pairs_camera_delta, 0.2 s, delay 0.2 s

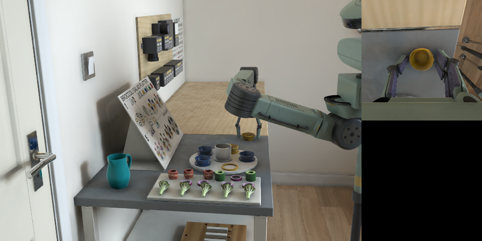R 283 54 1735, 4 96 27, 98 2 -22, 68. Base. Camera 545, -3 -96 -26

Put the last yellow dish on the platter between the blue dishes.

position x=+0 y=+0 z=+0 grip=-18
